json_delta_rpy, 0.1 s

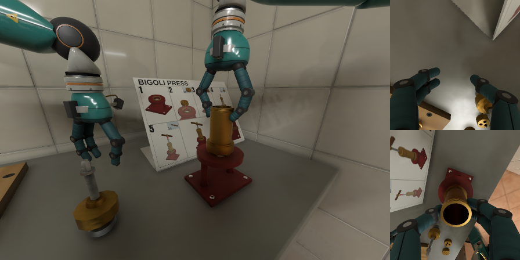R 485 -59 181, -2 2 -100, -55 -83 0, 41, tips 0 -29 145, 12 29 146, -12 30 147. L 473 220 77, 1 0 -100, -32 -95 -1, 57, tips 0 38 146, 12 -36 147, -12 -36 147. Base. Head 0 17. Camera 196 0 228, 96 0 -30, 0 -100 0

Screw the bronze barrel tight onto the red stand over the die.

{"right": {"rotation": {"roll": 0.0, "pitch": 0.0, "yaw": -1.0}, "grip": 0.21}, "left": {"grip": 0.46}}
